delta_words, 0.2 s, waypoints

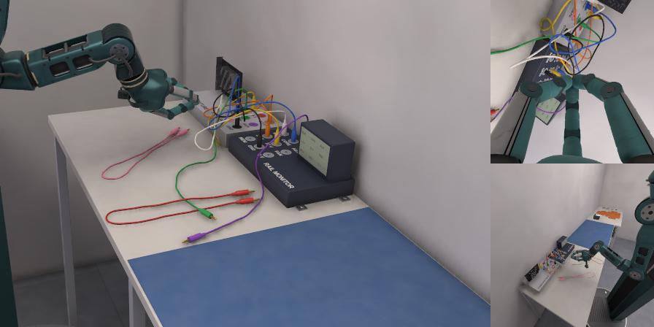R -92 530 1350, 72 41 56, 36 -91 20, 0, tips 0 -8 153, 7 4 153, -7 4 153. Base. Camera 677, 3 45 89, 100 -6 0

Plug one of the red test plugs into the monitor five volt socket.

R right 16 down 10 near 38 tipaway 10 cw 17 tipleft 9 close 1t500504498i493496497m506497497 B500500500
